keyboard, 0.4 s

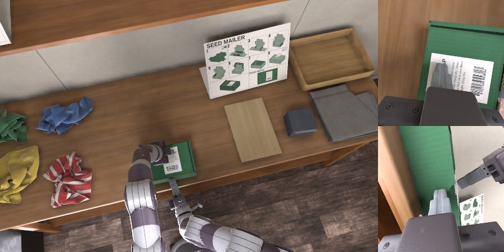R -75 1341 264, -34 13 93, -4 -99 13, 0. L -86 1296 387, 41 86 29, 20 23 -95, 0. Base. Camera 1390, 0 93 37, 100 0 0

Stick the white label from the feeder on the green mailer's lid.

L> d4 f1 s18
